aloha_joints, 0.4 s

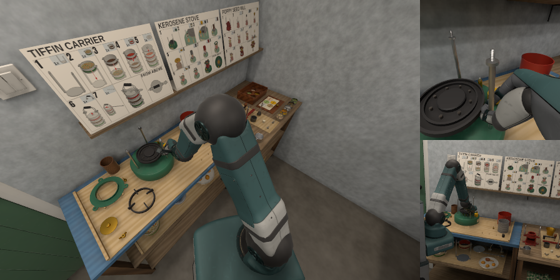R joints -32 31 123 -26 54, 530 333 128, 10 63 -77, 99 -15 0, 0, tips 13 40 123, 17 49 124, 7 45 63. Torso joints 624. Base. Camera 18 162 773, 65 -10 -75, -15 -99 0
[-0.553, 0.534, 2.150, -0.452, 0.943, 0.00, 0.013, 0.040, 0.123, 0.017, 0.049, 0.124, 0.007, 0.045, 0.063, 0.624, 0.000, 0.000, 0.000]

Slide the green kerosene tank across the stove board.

[-0.503, 0.472, 2.276, -0.511, 0.937, 0.00, 0.017, 0.054, 0.117, 0.020, 0.035, 0.117, 0.007, 0.045, 0.063, 0.624, 0.000, 0.000, 0.000]
